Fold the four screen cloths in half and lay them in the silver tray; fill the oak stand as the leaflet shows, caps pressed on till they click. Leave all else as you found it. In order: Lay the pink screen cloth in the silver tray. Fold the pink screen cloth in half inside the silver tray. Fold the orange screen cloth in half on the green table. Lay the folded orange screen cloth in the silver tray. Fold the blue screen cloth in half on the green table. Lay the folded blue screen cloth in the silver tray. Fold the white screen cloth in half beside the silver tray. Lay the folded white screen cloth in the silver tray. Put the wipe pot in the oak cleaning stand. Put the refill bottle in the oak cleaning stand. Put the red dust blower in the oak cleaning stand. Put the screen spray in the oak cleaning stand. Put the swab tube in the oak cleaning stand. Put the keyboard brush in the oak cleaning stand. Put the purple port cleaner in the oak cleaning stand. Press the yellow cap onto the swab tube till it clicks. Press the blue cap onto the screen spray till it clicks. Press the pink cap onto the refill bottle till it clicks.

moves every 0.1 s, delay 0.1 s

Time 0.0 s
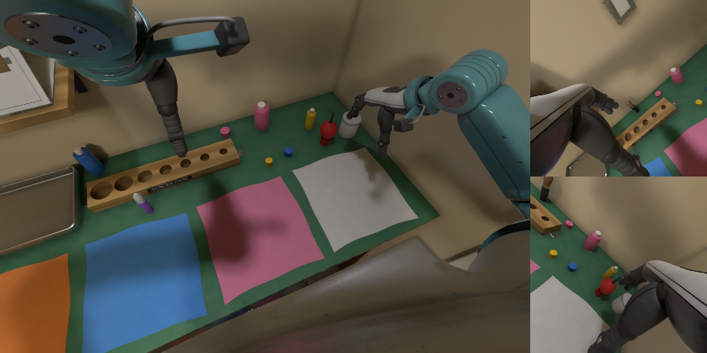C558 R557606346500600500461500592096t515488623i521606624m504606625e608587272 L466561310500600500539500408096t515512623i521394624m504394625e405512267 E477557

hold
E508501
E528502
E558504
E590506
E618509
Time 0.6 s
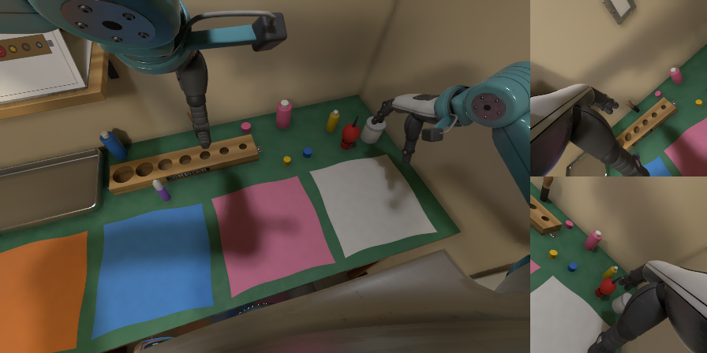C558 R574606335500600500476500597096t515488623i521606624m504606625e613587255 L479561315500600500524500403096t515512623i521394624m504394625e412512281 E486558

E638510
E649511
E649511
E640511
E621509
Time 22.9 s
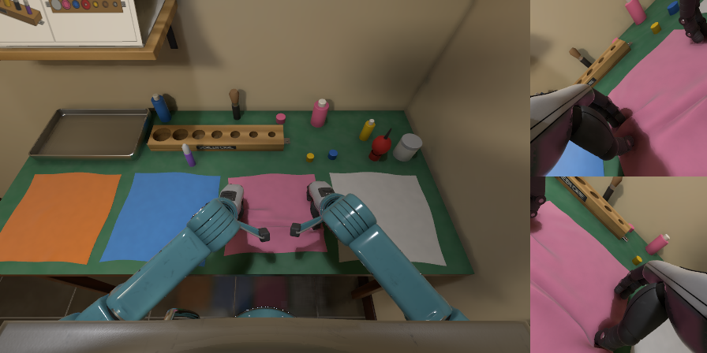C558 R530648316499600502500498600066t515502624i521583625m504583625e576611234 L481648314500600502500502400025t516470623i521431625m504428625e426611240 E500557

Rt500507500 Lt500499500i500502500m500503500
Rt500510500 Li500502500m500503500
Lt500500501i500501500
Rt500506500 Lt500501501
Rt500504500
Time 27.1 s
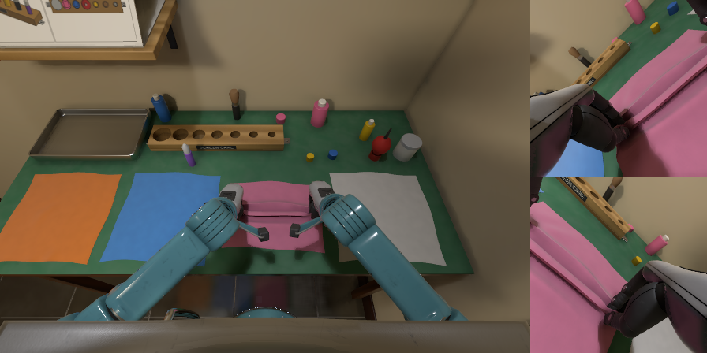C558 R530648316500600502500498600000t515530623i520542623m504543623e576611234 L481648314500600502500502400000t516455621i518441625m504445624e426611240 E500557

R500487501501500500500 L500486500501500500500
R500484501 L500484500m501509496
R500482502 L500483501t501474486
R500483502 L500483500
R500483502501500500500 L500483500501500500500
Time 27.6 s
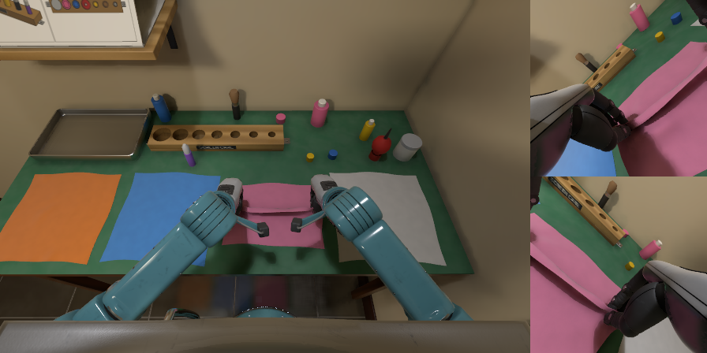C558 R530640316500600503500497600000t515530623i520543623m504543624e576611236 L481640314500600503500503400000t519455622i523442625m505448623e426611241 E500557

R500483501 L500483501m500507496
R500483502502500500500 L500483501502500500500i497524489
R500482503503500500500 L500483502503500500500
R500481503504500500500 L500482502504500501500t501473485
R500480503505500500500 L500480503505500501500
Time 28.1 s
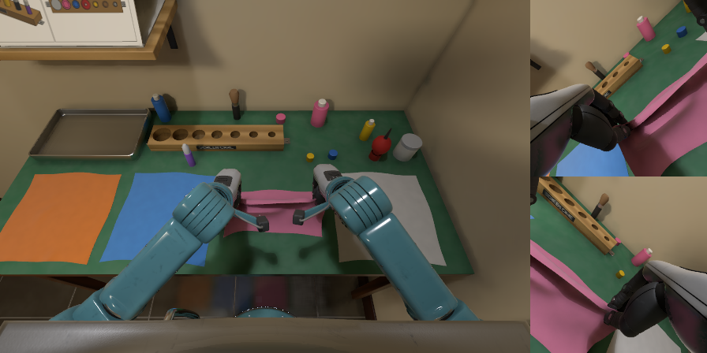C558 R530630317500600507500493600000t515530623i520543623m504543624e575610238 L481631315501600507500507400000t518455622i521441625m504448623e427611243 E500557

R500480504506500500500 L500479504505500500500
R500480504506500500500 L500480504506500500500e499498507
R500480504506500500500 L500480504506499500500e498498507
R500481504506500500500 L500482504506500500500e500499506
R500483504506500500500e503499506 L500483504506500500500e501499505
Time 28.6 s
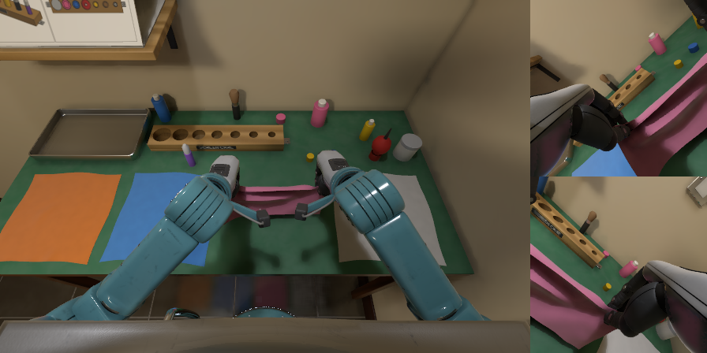C558 R530620320500598518500482598000t515530623i520543623m504543624e575610240 L481620317500599517500517401000t518455622i521441625m504448623e428610246 E500557

R500486503505500500500 L500485504505500500500
R501488503504500500500 L500487504504500500500
R500491502503500500500 L500491503504500500500
R500494502502500500500 L500494502
R500497501 L500497501501500500500
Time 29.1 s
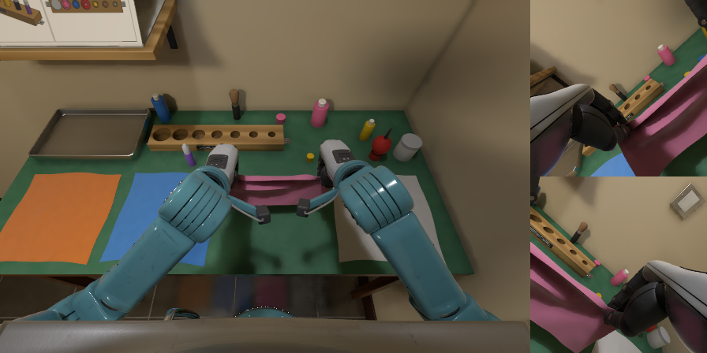C558 R530613322500597525500475597000t515530623i520543623m504543624e576610242 L481613319500597525500525403000t518455622i521441625m504448623e428610248 E500557

R500499500501500500500
R500500500
hold
hold
R500500500
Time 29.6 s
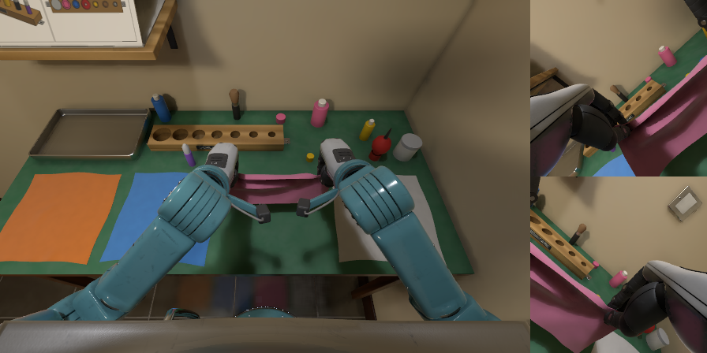C558 R530612322500596526500474596000t515530623i520543623m504543624e576610242 L481612319500597526500526403000t518455622i521441625m504448623e428610249 E500557

hold
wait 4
B500501500
B500505500
B500513500
B500521500
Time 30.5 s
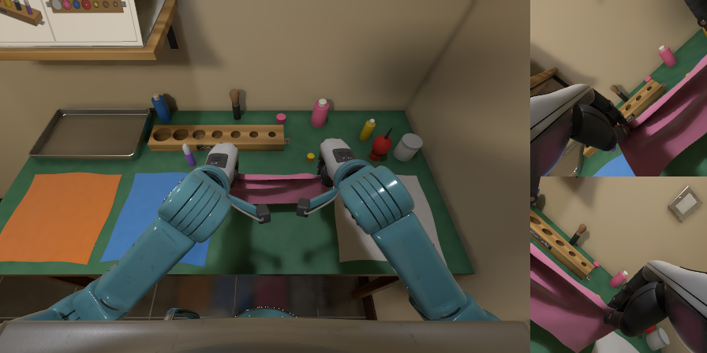C558 R530612322500597526500474597000t515530623i520543623m504543624e575610242 L481612319500597526500526403000t518455622i521441625m504448623e427610249 E500557

B500529500
B501537501
B501543501
B500549500
B500554500
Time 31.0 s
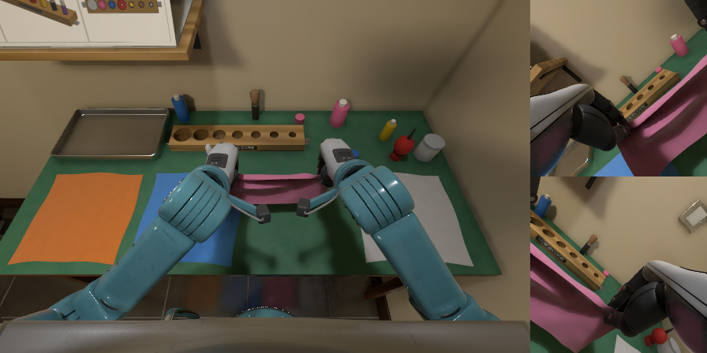C558 R530612322500597526500474597000t515530623i520543623m504543624e575610242 L481612319500597526500526403000t518455622i521441625m504448623e428610248 E500557

L499500499 B500559501
B500562501
B500565500
Ri497481489 B501567500
B501569501
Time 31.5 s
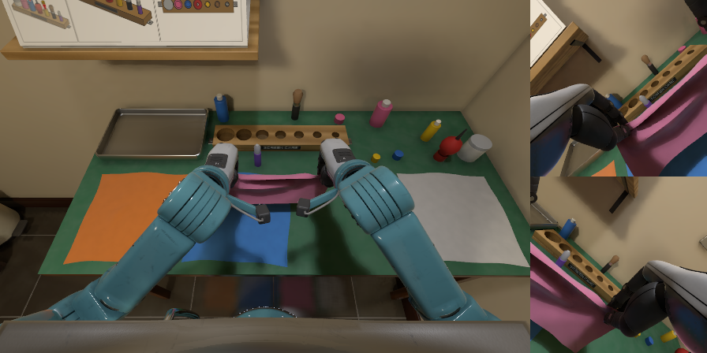C558 R530612322500597526500474597000t515530623i520543623m504544624e576610242 L481612319500597526500526403000t518455622i521441625m504448623e428610248 E500557

B500569501
B500568500
B500566500
B500563501
B500559501
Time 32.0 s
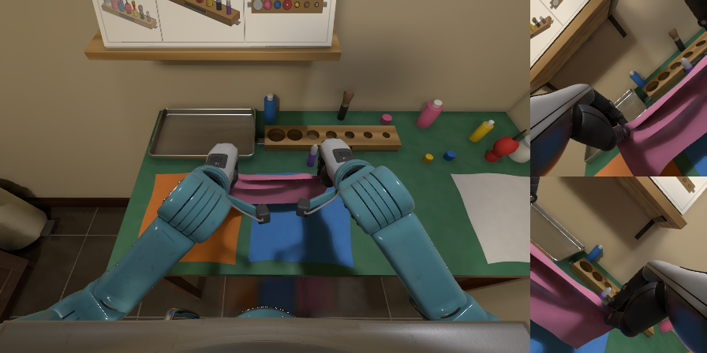C558 R530612322500596526500474596000t515530623i521543623m504544624e576610243 L481612319500597526500526403000t518455622i521441625m504448623e428610249 E500557

B501555501
B501550500
B500543500
B500537500
B500530500
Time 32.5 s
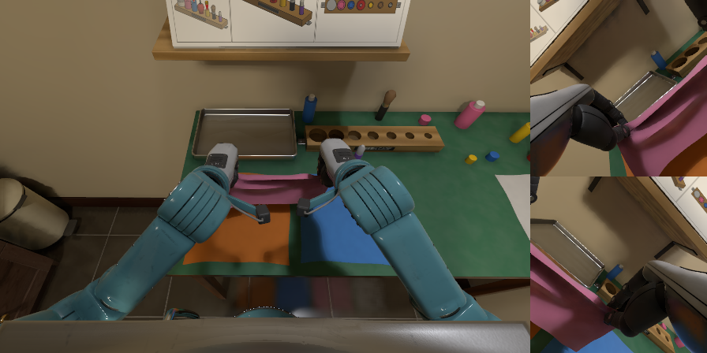C558 R530612322500597526500474597000t515530623i521543623m504544624e576610242 L481613319501597526500526403000t518455622i521441625m504448623e428610248 E500557

B500523500
B500515501
B500507500
hold
hold
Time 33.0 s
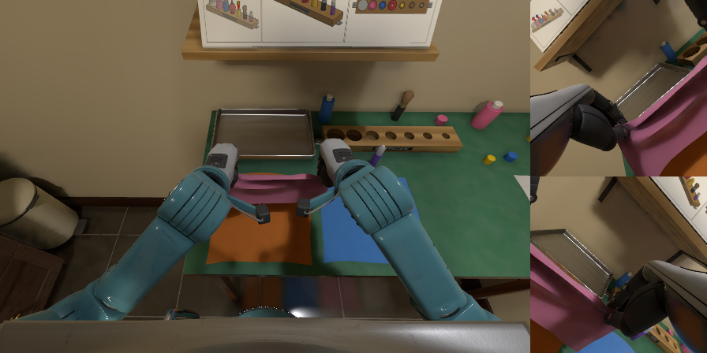C558 R530612322500597526500474597000t515530623i521543623m504544624e576610242 L481613319501597526500526403000t518455622i521441625m504448623e428610248 E500557

hold
hold
hold
hold
hold
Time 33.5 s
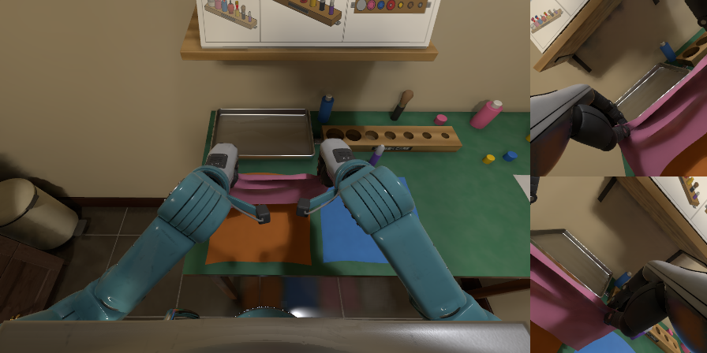C558 R530612322500597526500474597000t515530623i521543623m504544624e576610242 L481613319500597526500526403000t518455622i521441625m504448623e428610248 E500557

hold
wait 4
R499499506501500500500 L499499506501500500500
R497499512503500500500 L497499512503500500500
R496499517504500500500 L496499517504500500500
R495498519504500500500 L495498520504500500500
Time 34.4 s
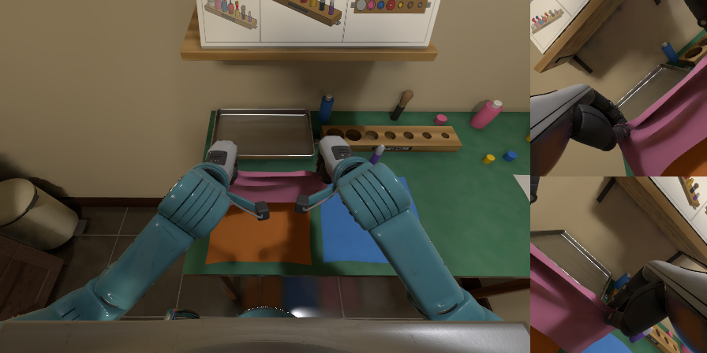C558 R529612324500596528501472596000t515530623i521543623m504544624e575610244 L480612322500596528500528404000t518455622i521441625m504448623e427609249 E500557

R495497523505500500500 L495497524505501500500
R494498525506500500500 L494497527506501500500
R494497527506500500500 L494497528507500500500
R494497528506500500500 L493498529507500500500
R495498530507501500500 L494498531506500500500e493494513
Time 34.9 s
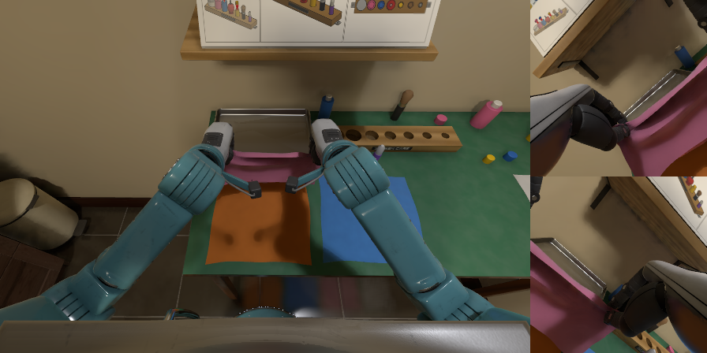C558 R527611337501593536500464593000t515530623i521543623m504544624e572609250 L478611335500593537499537407000t518455622i521441625m504448623e425608254 E500557

R494499530507500500500e501493519 L494498531506500500500
R495499528506500500500e507490522 L495498530506500500500
R497499528505500500500e504491520 L496499528505500500500
R498500528505500501500e498493516 L497500528505500500500
R497501528504500501500e496494515 L497501529505501500500
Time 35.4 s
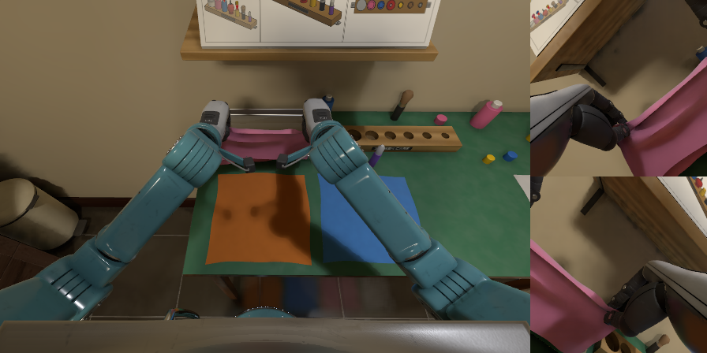C558 R524610353501589546501454589000t515530623i521543623m504544624e571605260 L475610352500589546499546411000t518454622i521441626m504448623e424604261 E500557

R497502529504500500500e500490520 L498501530505501499500
R497502531504500500500e501488521 L498502531504500499500
R499503532505500500500e497489518 L498503531504500500500
R498503531504499500500 L497503531504500500500
R498503531504499500500 L497504531504500500500
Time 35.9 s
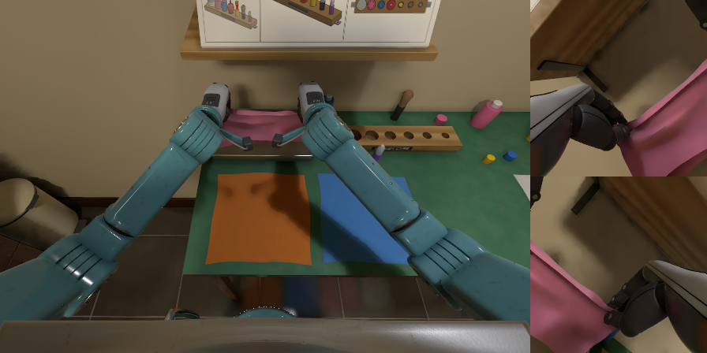C558 R523611370501585553501447585000t515530623i521543623m504544624e570600270 L474611368501585553499553415000t518454622i521441626m504448623e426601268 E500557

R499504530504500500500 L498504530504500500500
R499505528503500500500 L499505528504500500500
R499505525503500500500 L499504525
R499504522 L499505522502500500500
R499505519 L500505519
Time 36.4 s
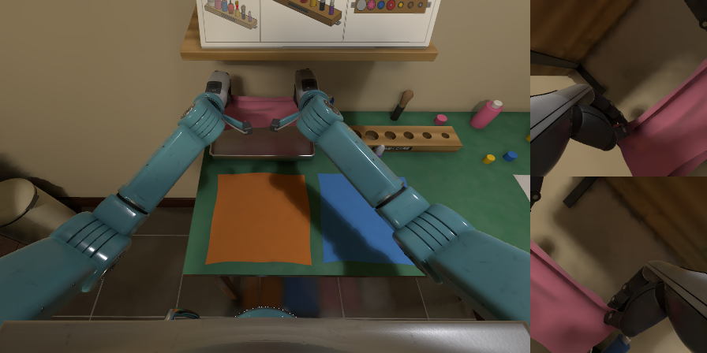C558 R522613385501582558501442582000t515530623i521543623m504544624e563595278 L473613384501582558499558418000t518454622i521441626m504448623e431596276 E500557

R500506516 L500505516
R500506514 L500506514
R501507512 L500507512
R501508512 L500509511
R500508511 L500508510
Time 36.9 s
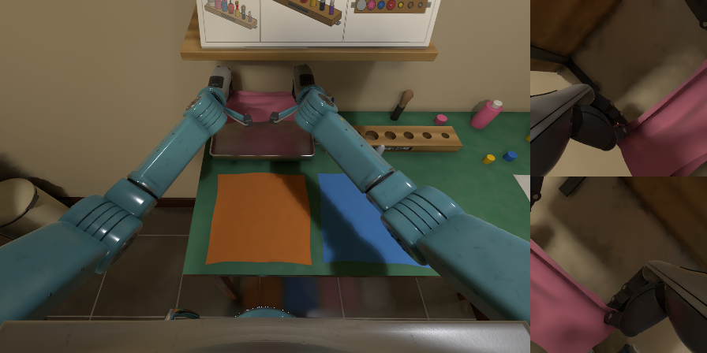C558 R522616394501581558501442581000t515530623i521543623m504544624e558590283 L473616393501581559499559419000t518454622i521441626m504448623e436593281 E500557

R500507509 L500508509
R500506505 L500505507
R500504503 L500504504
R500502502
hold
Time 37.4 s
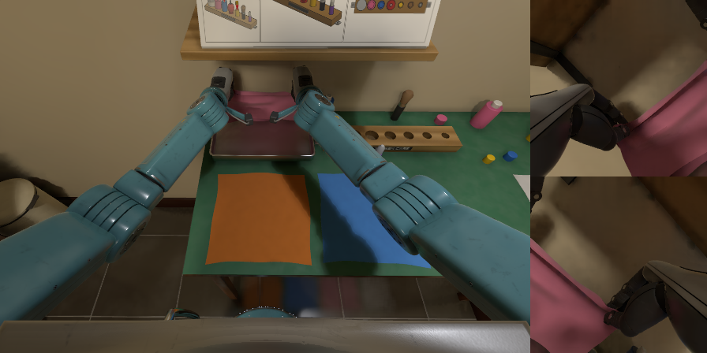C558 R522620398501581558501442581000t515530623i521543623m504544624e555587286 L473620397501581559499559419000t518454622i521441626m504448623e439590284 E500557

hold
hold
hold
hold
hold
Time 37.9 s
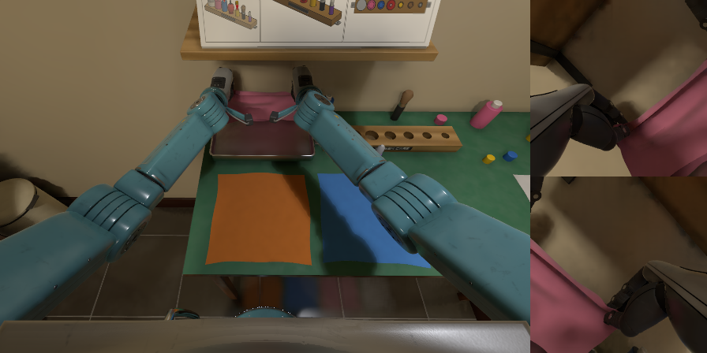C558 R522620399501581558501442581000t515530623i521543623m504544624e554587286 L473620397501581559499559419000t518454622i521441626m504448623e439590284 E500557

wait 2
R500503500 L500503500
R500506499 L500506500
R500508499 L500508499
R500509499 L500509499499500500500
R500510499499500500500 L500510498
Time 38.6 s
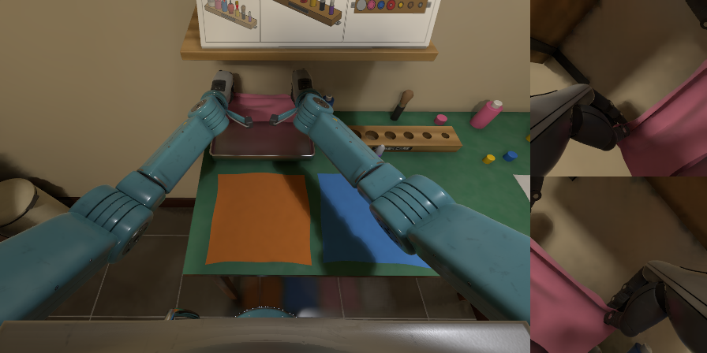C558 R522622398501581558501442581000t515530623i521543623m504544624e554587286 L473622397501581558499559419000t518454622i521441626m504448623e440590284 E500557

R501511498 L500510498499500500500
R500509497498500500500 L500510497498500500500
R500509496 L500509496
R500508494498500500500 L500508494498500500500
R500508492497500500500 L500508493497500500500
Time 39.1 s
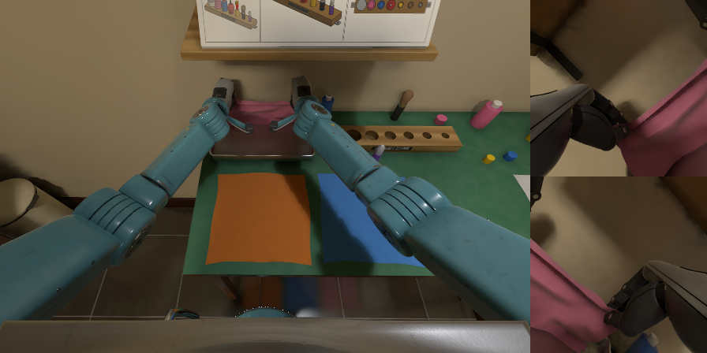C558 R522628397501583556501444583000t515530623i521543623m504544624e553588285 L473628395501583556499556417000t518454622i521441626m504448623e441591283 E500557

R500507492497500500500 L500507492497500500500
R500508491497500500500 L500508490497500500500
R500508490497500500500 L500508490496500500500e492504496
R500507490496500500500 L500508490496500500500e492503497
R500508490496500500500 L499508490496500500500
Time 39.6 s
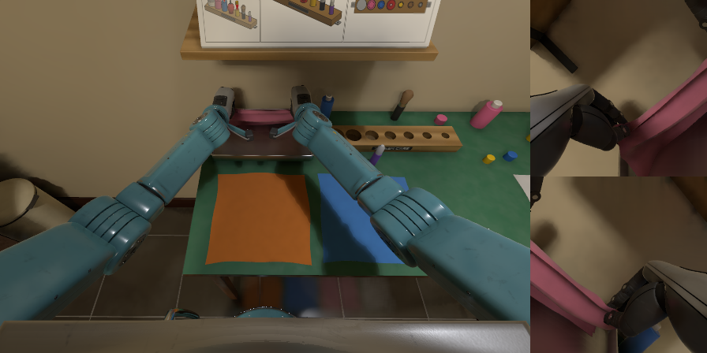C558 R522632391501586551501449586000t515530623i521543623m504544624e555591282 L473632390501586551499551414000t518454622i521441626m504448623e439593280 E500557

R500508490495500500500 L500508490495500500500
R500508490495500500500e507502498 L500508490495500500500
R500509489495500500500 L499509489495500500500
R500509489494500500500 L500509489494500500500
R500508489494500500500 L500508489494500500500
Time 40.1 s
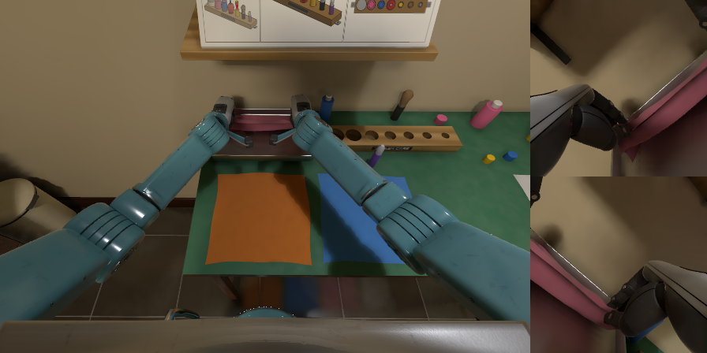C558 R522637385501590543501457590000t515531623i521543623m504544624e557593280 L472637384501590543499543410000t518454622i521441626m504448623e436595278 E500557

R500507490494500500500 L500507489494500500500
R500507490494500501500 L500508490495500500500
R500507490495500500500 L500507490495500500500
R500507490495500500500 L499507490494500501500
R499507490494500500500 L500506490494500500500
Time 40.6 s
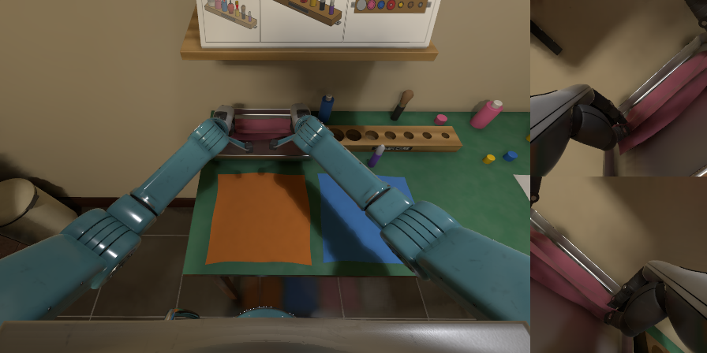C558 R522641380501594534501466594000t515531623i521543623m504544624e559595278 L472641378501594534499534406000t518454622i521441626m504448623e434597276 E500557

R500507490494500500500 L500507490494500500500
R500506490495500500500 L500507490495500500500
R500506490495500500500 L500506490495500500500
R500505491495500500500 L500505491495500500500
R500505493496500500500 L500504493496500500500
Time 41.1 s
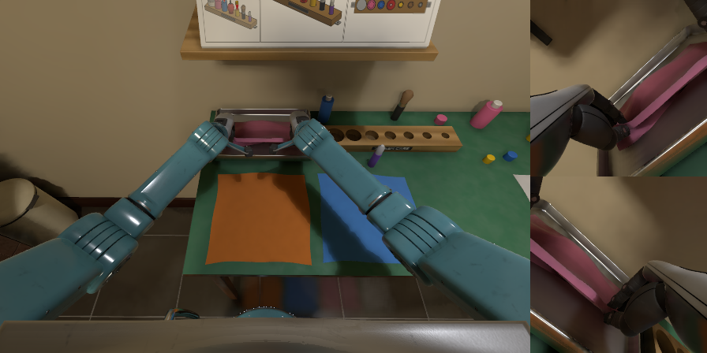C558 R521644374500597525501475597000t515531623i521543623m504544624e560596277 L472644372501597524499524403000t518454622i521441626m504448623e433598275 E500557

R501504495497500500500 L500504495497500500500
R501502497498500500500 L499503497
R500501499
hold
R500500500
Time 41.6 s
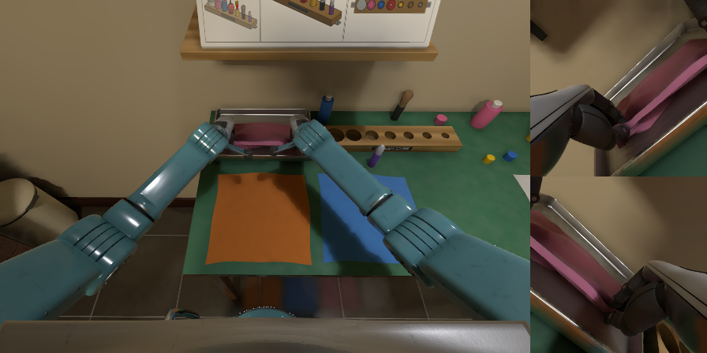C558 R521645372500598521501479598000t515531623i521543623m504544624e560596276 L472645370501598521499521402000t518454622i521441626m504448623e432598274 E500557

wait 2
Rt504533487 Lt501474486
Rt503527491i498489494m501497497 Lt500482491i499520492m500504498
Rt501515497i500503500m500506500 Lt498497499i500510497m500498501
Rt500505500i500515503m500512501 Lt497508502i500502499m500495502
Ri500513501m501512501 Lt496510503i499501500m500494502
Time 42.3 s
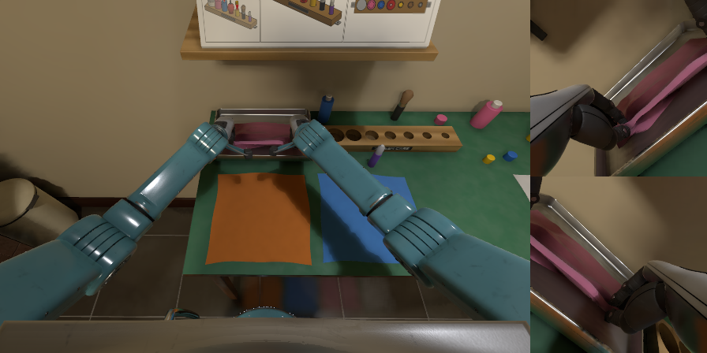C558 R522645372500598521501479598000t516534624i521548624m503549624e560596276 L472645370501598521499521402000t519455622i522441626m504446624e432598274 E500557

Rt499500501i500510500m501510501 Lt496510503
Rt499498501m501505501 Lt498508501i500498500m500496500
R500500501t500496500i500503500m500503500 L501499501i500497500m500496500
Rt500497500
Lt500501500i500498500m500499500
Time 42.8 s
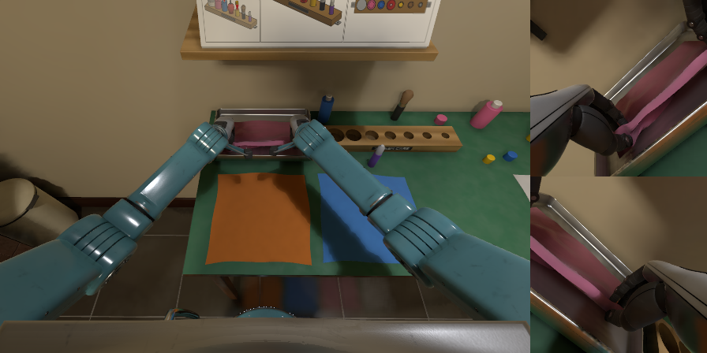C558 R522645372501598521501479598012t515534624i521561625m504561625e560596276 L472645370500598521499521402013t515468625i521440625m504439625e433598274 E500557

Rt500497500i500503500m500503500 Lt500501500i500497500m500498500
R500499500t500496500i500504500m500504500 Lt500503500i500496500m500497500
R500499501 L500500501
hold
Rt500497500i500503500m500503500 Lt501502500i500498500m500498500
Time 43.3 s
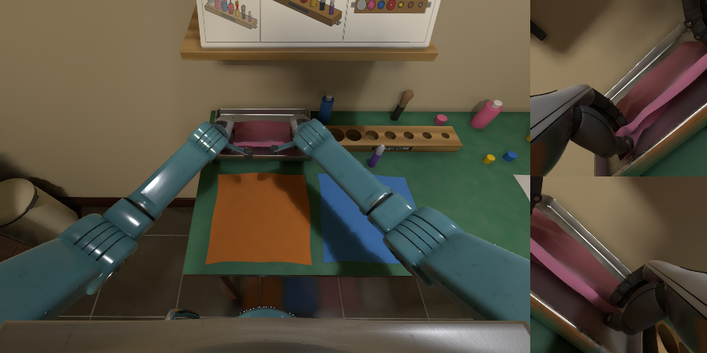C558 R522645372501598521501479598021t515529624i521565625m504565625e560596277 L472645371500598521499521402020t515470625i521436626m504436625e433598275 E500557

Rt500496500i500504500m500503500 L500499500t501504500i500496500m500496500
Rm500503500
hold
Lt500501500
hold
Rt500498500i500501500m500501500 Lt500502500i500499500m500498500
R500497500 L500498500
